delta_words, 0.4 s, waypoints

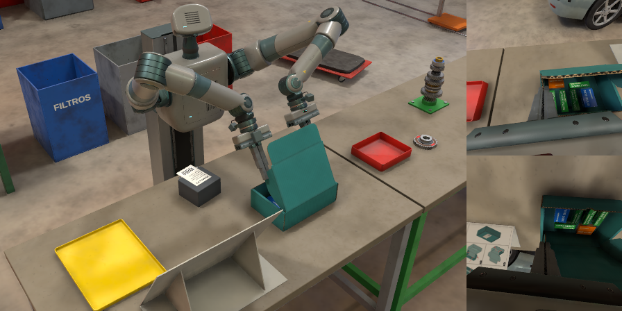R 107 1094 1436, 35 82 -46, 83 -4 56, 2. L 294 1092 1582, 36 82 -45, -75 -3 -66, 2. Base. Camera 1266, 0 57 82, 100 1 0

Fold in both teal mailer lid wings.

R right 0 tipaway 0 close 2 L down 1 away 1 tipaway 0 open 30 B500500500
